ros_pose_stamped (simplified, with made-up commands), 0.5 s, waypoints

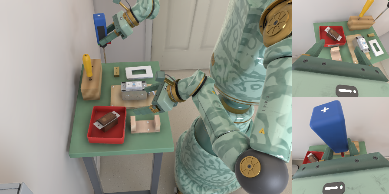R 578 -29 231, 80 30 -52, 34 -94 -3, 42. L 385 208 165, 77 -18 -61, -21 -98 1, 96. Base. Camera 323 740 769, 7 -67 -74, -99 -12 2
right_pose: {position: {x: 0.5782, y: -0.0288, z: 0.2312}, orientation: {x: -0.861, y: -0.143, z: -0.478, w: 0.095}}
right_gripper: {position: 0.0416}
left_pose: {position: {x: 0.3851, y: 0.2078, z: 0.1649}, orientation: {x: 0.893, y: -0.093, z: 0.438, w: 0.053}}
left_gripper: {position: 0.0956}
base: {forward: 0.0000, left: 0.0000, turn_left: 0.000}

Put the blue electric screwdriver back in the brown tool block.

right_pose: {position: {x: 0.6310, y: -0.0366, z: 0.2123}, orientation: {x: -0.869, y: -0.086, z: -0.483, w: 0.063}}
right_gripper: {position: 0.0311}
left_pose: {position: {x: 0.3849, y: 0.2078, z: 0.1648}, orientation: {x: 0.892, y: -0.096, z: 0.438, w: 0.057}}
